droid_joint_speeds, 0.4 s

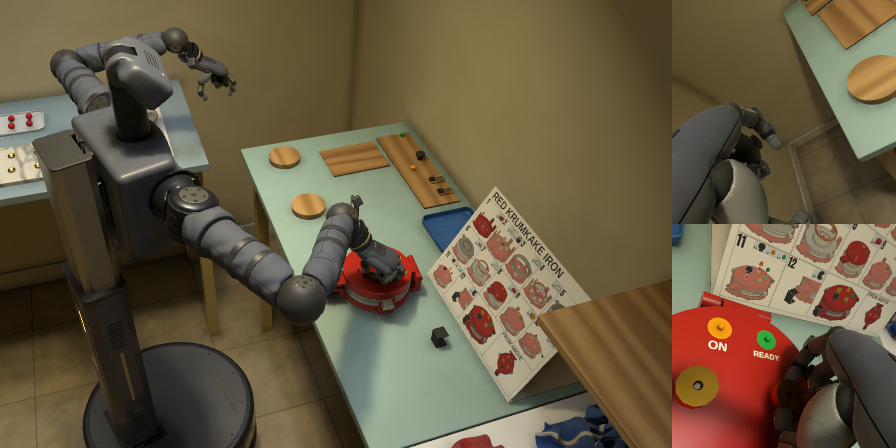R joints 79 81 -90 124 45 -83 95, 460 -418 74, 1 0 -100, 69 -73 1, 10, tips 15 30 106, 18 65 107, 6 45 63, -10 43 56, -22 41 51. L joints 124 94 -112 120 83 -65 18, 451 402 184, 0 0 -100, -98 18 0, 42, tips 15 -7 118, 15 -86 120, 7 -43 74, -10 -40 66, -21 -39 59. Torso joints 687. Base. Camera -355 -1297 1295, 45 60 -66, 82 -58 4

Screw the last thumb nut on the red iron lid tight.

[0.21, -0.28, -0.18, -0.15, 0.19, -0.55, 0.76, 1.00, 0.003, 0.002, -0.003, 0.000, 0.000, 0.000, 0.000, 0.000, 0.000, 0.000, 0.000, 0.000, 0.000, 0.000, 0.000, 0.01, 0.00, 0.01, 0.00, 0.01, -0.01, 0.00, 0.56, 0.000, 0.000, 0.000, 0.000, 0.000, 0.000, 0.000, 0.000, 0.000, 0.000, 0.000, 0.000, 0.000, 0.000, 0.000, -0.005, 0.000, 0.000, 0.000]
